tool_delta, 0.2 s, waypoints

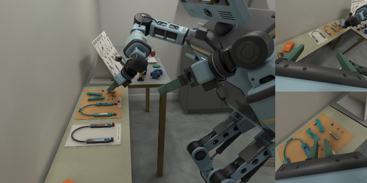R -135 448 1039, -64 71 29, 45 4 89, 19. L 102 235 565, -64 59 50, 66 10 74, 110. Base. Camera 504, 0 41 91, 100 1 0

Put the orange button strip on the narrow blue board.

R501518503520503481500 L500500500500500500500
